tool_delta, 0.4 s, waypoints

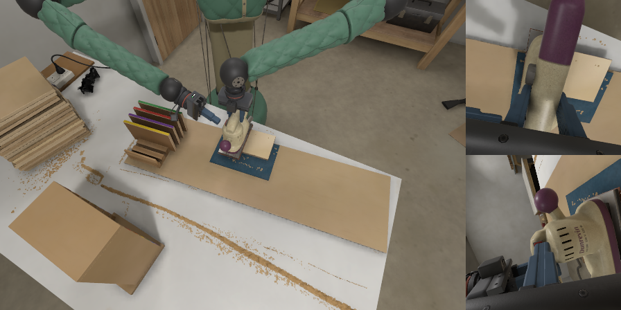R -81 698 544, 81 23 -53, -19 97 13, 0. L -9 709 566, 1 100 -1, 93 -1 -36, 34. Base. Camera 1669, -3 87 49, 100 3 0

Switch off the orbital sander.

R501498500500500500500 L502497505501501500490 B500500500
